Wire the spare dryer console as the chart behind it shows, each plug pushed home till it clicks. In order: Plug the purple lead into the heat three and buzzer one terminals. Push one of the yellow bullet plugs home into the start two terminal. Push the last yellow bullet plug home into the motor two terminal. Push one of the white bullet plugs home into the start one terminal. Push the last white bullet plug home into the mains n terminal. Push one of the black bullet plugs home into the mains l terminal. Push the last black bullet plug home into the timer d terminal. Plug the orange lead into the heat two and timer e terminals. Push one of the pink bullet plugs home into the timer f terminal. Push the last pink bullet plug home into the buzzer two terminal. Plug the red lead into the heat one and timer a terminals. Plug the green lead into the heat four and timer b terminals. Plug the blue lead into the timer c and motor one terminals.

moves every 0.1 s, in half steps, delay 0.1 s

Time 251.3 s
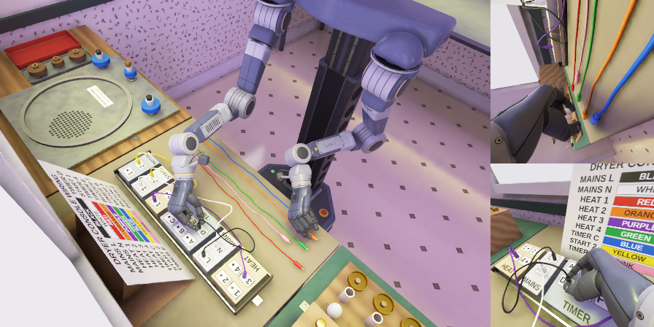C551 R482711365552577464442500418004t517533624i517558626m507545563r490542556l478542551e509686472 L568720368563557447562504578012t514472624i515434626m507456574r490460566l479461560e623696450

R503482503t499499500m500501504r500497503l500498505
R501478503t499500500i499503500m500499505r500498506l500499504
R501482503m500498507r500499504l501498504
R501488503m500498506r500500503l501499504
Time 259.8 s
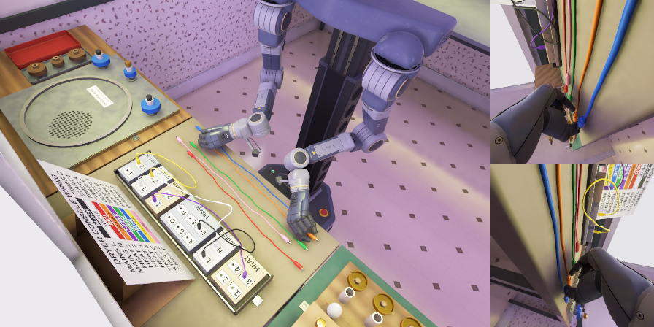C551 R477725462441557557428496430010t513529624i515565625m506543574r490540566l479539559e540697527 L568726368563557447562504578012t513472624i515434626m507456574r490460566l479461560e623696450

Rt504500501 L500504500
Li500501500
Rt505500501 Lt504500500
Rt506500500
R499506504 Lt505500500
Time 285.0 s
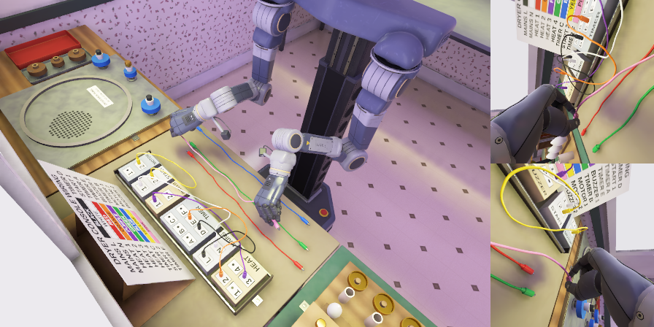C551 R456705450466583543419497441000t514537624i516559625m507544565r490543557l478542552e525699505 L536704368534583456578502563000t514464624i516443626m507455565r490457557l478459552e602699429

R497458460473512481500 L445462508527510519500
R497466454473512483500 L441470508527510517500
R496472451471512482500 L439478508529510518500
R496478451471512482500 L439482508529510518500
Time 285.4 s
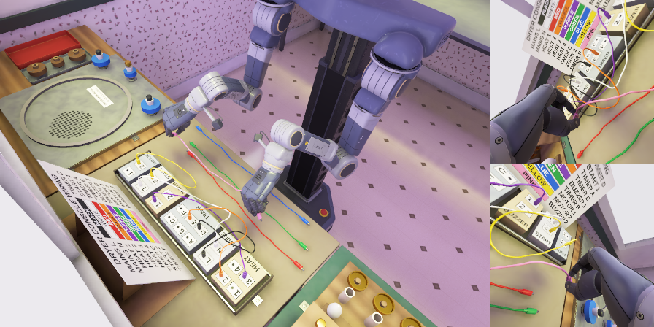C551 R455697440482595527414498449000t514537624i516559625m507544565r490543557l478542552e515696494 L522696370518594472582501557000t514464624i516443626m507455565r490457557l478459552e591696419

R497480447470512484500 L436486509529508518500t501491497
R497484447469514485500 L436488509529508518500
R497486449468514487500 L437488507527510517500t501490497i501509497m500500499r500500499
R497488447468512487500 L437488507528510516500t502489496i502511496l500499499
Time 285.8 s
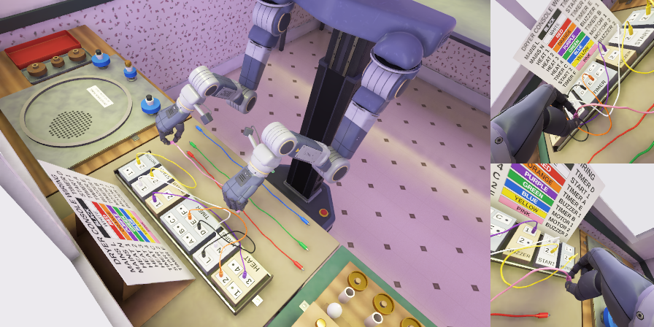C551 R455693428497600505409499459000t514537624i516559625m507544565r490543557l478542552e510693487 L507693373504600494586500551000t514464624i516443626m507455565r490457557l478459552e582692412

R497488447468512487500 L436488509530510516500t501491497i501510497
R497488447468512487500 L434488508530508516500t502489497i502511497m500500499
R499488448468512489500 L435488506529508514500t502487496i502512496r500499499
R499490448467514491500 L437488507529508514500t502486495i503514495
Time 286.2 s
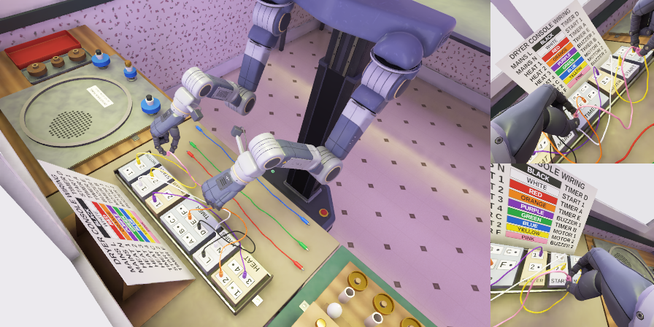C551 R454690414506598481405500468000t514537624i516559625m507544565r490543557l478542552e509691482 L492691375493598517590499544000t514464624i516443626m507455564r490458557l478458551e574686407

R499492448467514491500t501506498 L436490509531508515500t502484494i503516494
R499502450469512492500 L434496508532508513500
R500514452468512494500 L437504507530508512500
R501534466474510494500 L448524507524506510500m500500499
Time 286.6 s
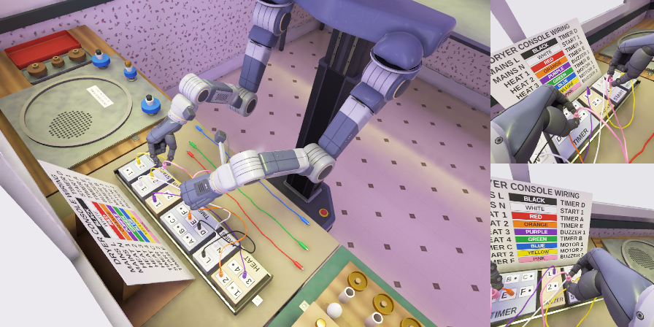C551 R454689401510590457403500477000t514537624i516559625m507544565r490543557l478542552e511691481 L477689377486590541593497538000t514463624i518443626m507455563r490457556l478458551e565679403

R502548479480506496500t501507498i501493498 L461546506516504509500
R502550490487504499500t501505499i500494499m500500499r500500499 L480556503509502506500
R503548499t501506498i501494498 L495556502
R501540503t501505498 L501548503
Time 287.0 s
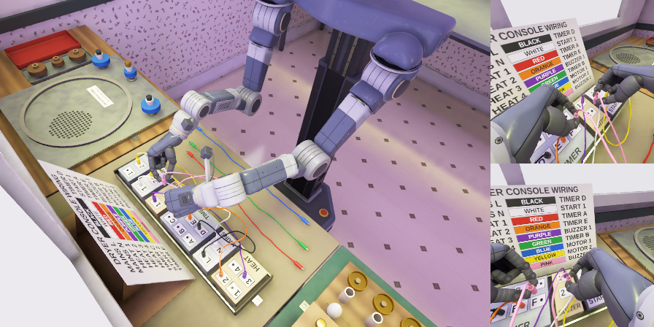C551 R454699395510582443401500483000t514537624i516559625m507544564r490543557l478542552e516694486 L467697379483583554594498533000t514463624i518443626m507455562r490457556l478458551e561676403

R501532503t501506499i501493498 L504538501t503489497i500512496
R501520503 L502524501t502493498i499508497
R501512503 L502514501m500500501
L502506501t502492498r500501501
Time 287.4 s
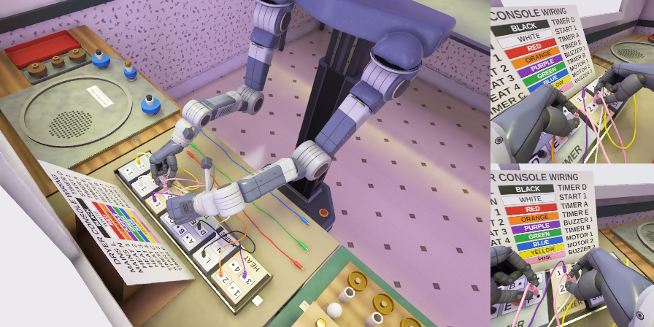C551 R454706395510582443401500483000t514537624i516559625m507544564r490543557l478542552e518695488 L467706379483583554594498534000t515464624i516443626m507455562r490457556l478458551e563678404

R502500501 Li501508498m500500502
hold
hold
hold
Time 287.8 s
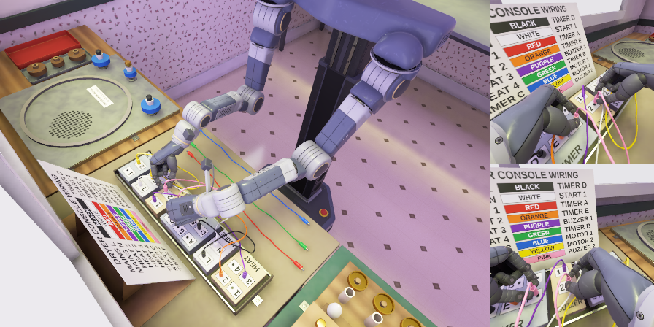C551 R454707395510582443401500483000t514537624i516559625m507544564r490543557l478542552e518695489 L467707379483583554594498534000t515464624i516442626m507455564r490458557l478458551e563678404

R499500502502500494500 L504500501501500503500
R499500502502500490500 L506502502501500507500
R499502502 L504504501
R500506500 L502504501501500503500
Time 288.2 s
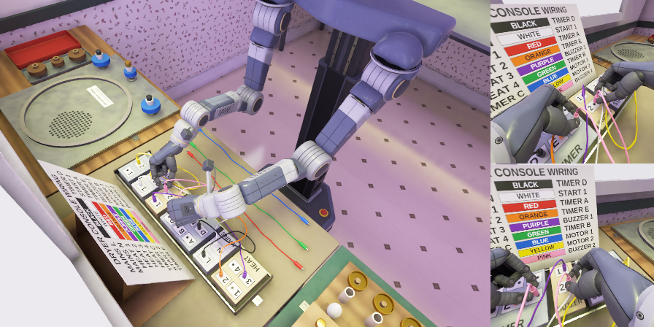C551 R454707395513582444401504483000t514537624i516559625m507544564r490543557l478542552e517695488 L467707379481582554594500534000t515464624i516442626m507455564r490458557l478458551e564679405

R502506501 L502506501
R501506503 L502506501
R502506501 L503504503
R502506501 L503506503
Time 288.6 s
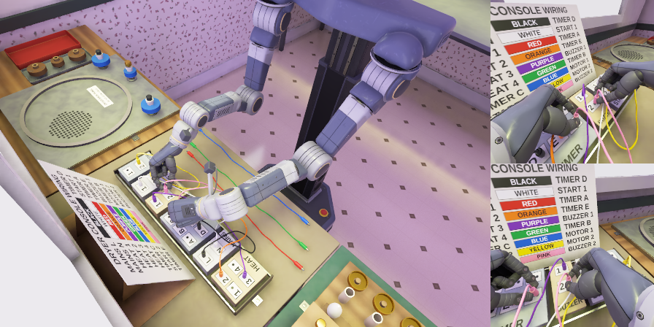C551 R454708395513582444402504483000t514537624i516559625m507544564r490543557l478542552e517695488 L467708379480581554594501534000t515464624i516442626m507455564r490458557l478458551e564679405

R504510501t501509497i501491497 L501510503t500492497l501501501
R501514503t502510497i502490497 L501512503t500491497i502510497
R501514503t502512496i502488496l500500499 L501512503t500489497i502511496m500500499r499499499
R504516501t501513495i502487495 L503514503t500488496i502513495l500499499
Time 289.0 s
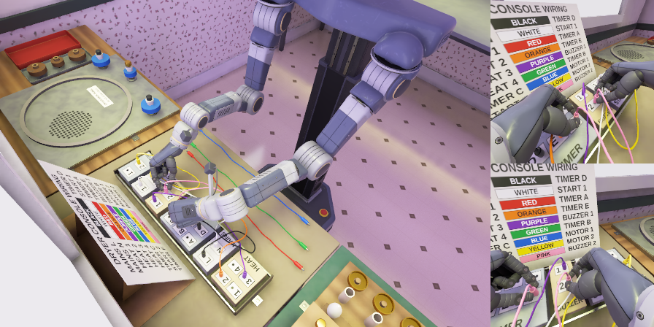C551 R454709395513581443401504483000t515537624i516558625m507544564r490543557l478542552e517695488 L467709379479581554594501534000t516464624i516442626m507455564r490458557l479459552e564679405

Rt500514495i502486495m499501499 Lt500486495i502514494
Rt501510496i502490496 Lt500484494i502515494r500500499
hold
R501498503t499499502i499501502m500498511r500498510l501498509 L502504505m500500499
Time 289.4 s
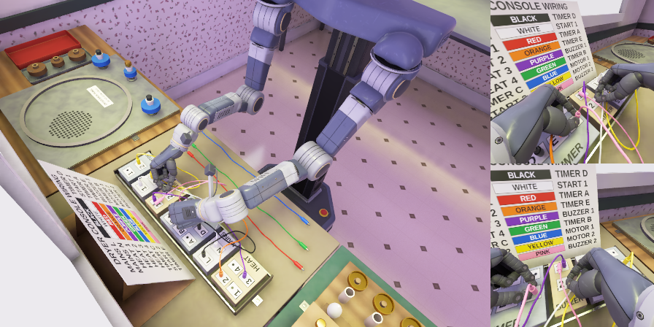C551 R454711395513582444402504483000t516542623i517553624m506545563r490543556l478542551e518695489 L467711379479581554594501534000t514462624i516445625m507455564r490457556l478458551e564679405

Ri499501502 Lt503497500i501507498
Rt499500501i499500501m500499510 Lt503500501i501504499m499500502r500501502l501501502
Rt500505500i501495500 L501498503500500500500m499501504r500501503l501501503
Li501506498r500501503l501501503
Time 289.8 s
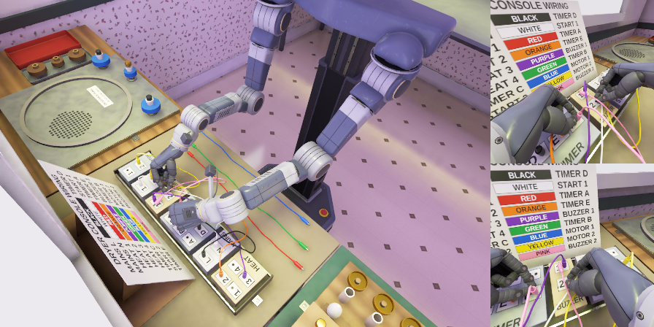C551 R454711395513582444402504483000t515541625i516554626m506543573r490540565l479539559e518696489 L468711378479581554594501534000t513457623i517447625m507455563r490457556l478458551e564679405

Rt500505500i501495499 Lt503498499m500501503r500501503
Rt500506499i501494498 Ll500501501
Rt500505499i500496499
Rt501510496i501490497m500500498r500500498l500500498
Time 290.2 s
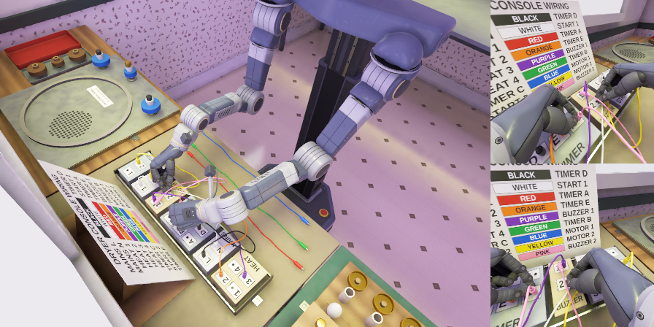C551 R454711395513582444401504483000t515542626i517553626m506543574r490540566l479539560e518696489 L468711378479581554594501534000t513458623i517448625m506457567r490459560l479459554e564679405

Rt502518493i503482493m500500497r500500497
Rt502520493i504479492m500500497l501500497 Lm500500501
Rm500500497r500500497l501500497 Lt502501502i500497501m500500507r500501506l501501505
Rm500500497r500500497 Lt502500502
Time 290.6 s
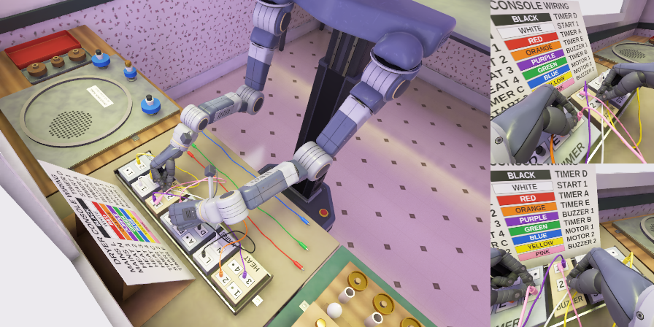C551 R454711395513582444401504483000t514543625i516552626m506543572r490540563l479540558e518695489 L468711378479581554594501534000t513459623i517448625m506457568r490459560l478460555e564679405

Rt503521492m500500497l500500498 Lt502499502
Rm500500497r500500497l500500498 Lt502497501
Rm500500497l500500498 Lt502495500
Rm500500497r500501497l500501498
